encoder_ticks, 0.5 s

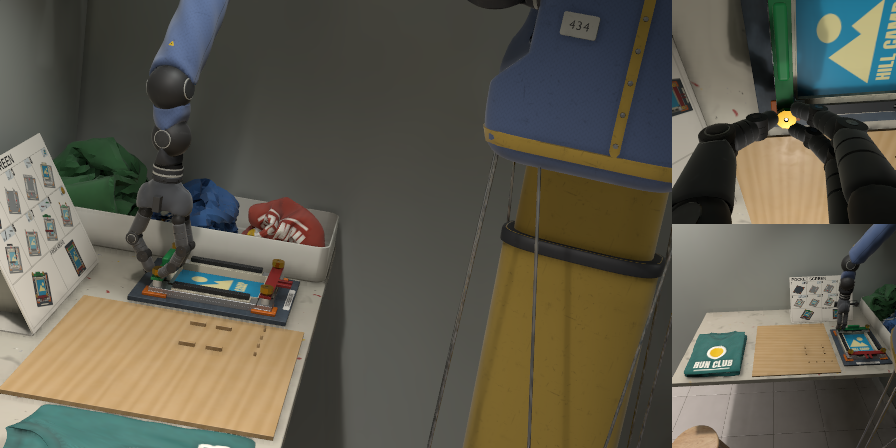R joints 54 101 -109 108 -35 -8 -9, 254 -769 72, 0 0 -100, -18 98 0, 14, tips 0 -19 176, 15 18 177, -15 17 177. Torso joints 946. Camera 2032 233 803, -90 -33 -28, -38 91 15
2667,3195,803,3271,1647,1954,1947,14,0,-19,176,15,18,177,-15,17,177,946

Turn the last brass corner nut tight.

2711,3201,769,3275,1635,1947,2571,0,0,-9,172,15,11,175,-15,11,175,946
